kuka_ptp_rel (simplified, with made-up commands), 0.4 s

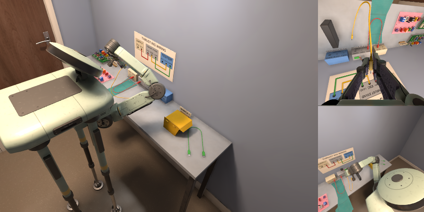R joints 35 112 -36 122 -72 105 -82, 527 207 306, 47 31 -83, -8 95 31, 9. Torso joints 545. Base. Camera -142 -830 1044, 53 52 -67, 74 -67 5

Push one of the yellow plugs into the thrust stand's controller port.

PTP_REL {A1 -4.45, A2 -2.14, A3 -11.45, A4 2.33, A5 5.07, A6 -2.33, A7 5.27}
GRIP(0.0)
